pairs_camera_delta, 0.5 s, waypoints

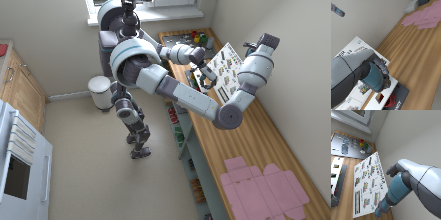R 520 -307 1200, -6 56 82, 34 -77 55, 119, tips 21 -14 152, 30 130 154, 6 130 155. L 292 -173 1362, -6 56 83, -95 -29 13, 19, tips 22 -38 153, 30 -77 154, 5 -78 154. Base. Camera 2012, 7 -56 -83

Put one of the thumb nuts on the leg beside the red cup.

R: position x=+0 y=+0 z=+0 thumb thumb_x=+0 thumb_y=+0 thumb_z=+0 index index_x=+0 index_y=+0 index_z=+0 | L: position x=-1 y=+8 z=+13 rotation rx=+0.7 ry=-0.2 rz=+0.2 grip=-15 thumb thumb_x=+0 thumb_y=-18 thumb_z=-6 index index_x=-1 index_y=+12 index_z=-4 middle middle_x=+1 middle_y=+7 middle_z=-3 | base forward=+0 left=+0 turn_left=+0.0
